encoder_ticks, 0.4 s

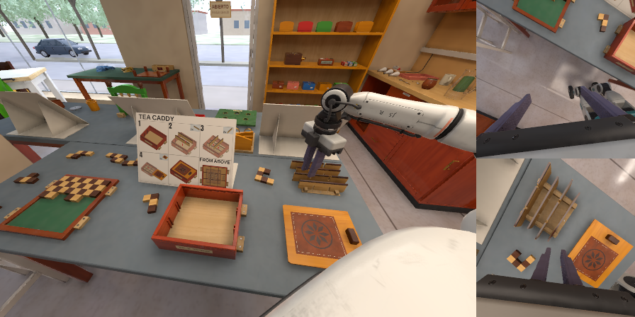R joints 98 85 -96 105 -89 91 -59, 385 -462 137, -1 0 -100, -98 19 1, 25. L joints -6 124 19 107 126 -90 24, 366 385 316, 0 0 -100, 0 -100 0, 128. Torso joints 361. Base. Head -29 40. Camera 145 -41 540, 67 -37 -64, -48 -88 0
3159,3012,953,3242,1039,3088,1381,25,1985,3461,2261,3264,3480,1021,2326,128,361,0,0,2048,1722,2503

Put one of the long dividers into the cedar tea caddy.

3119,3034,953,3105,1024,3051,1410,25,1985,3461,2262,3264,3480,1021,2326,128,361,0,0,2048,1723,2503
